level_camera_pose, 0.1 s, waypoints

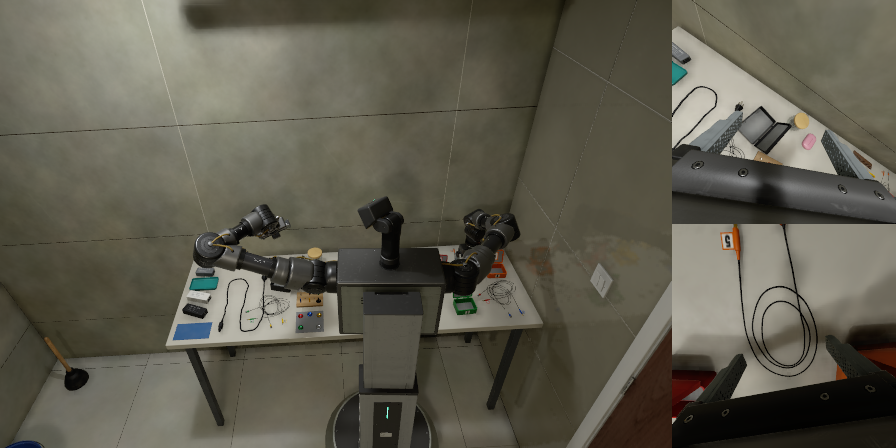R 608 1489 1560, 0 100 0, 99 0 13, 110. L -305 1138 1429, -3 73 68, 92 -26 31, 110. Base. Camera 2318, -2 61 79, 100 4 0
R652872640500600500599500513110 L424785607497573568592474531110 B500500500

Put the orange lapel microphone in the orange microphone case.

R652873640500600500599500513110 L424784607
